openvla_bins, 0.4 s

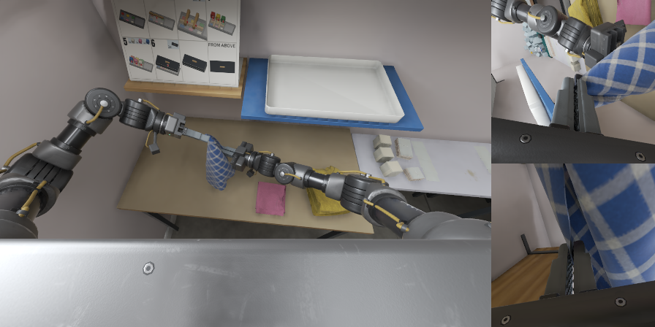R -99 -58 767, -90 -31 30, -42 79 -45, 4. L -133 -82 617, 89 29 34, -35 -4 94, 2. Base. Head 0 60. Camera 1620, 0 -50 -87

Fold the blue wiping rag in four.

128 128 128 128 128 128 16 128 128 128 128 128 128 11 128 128 128 128 128
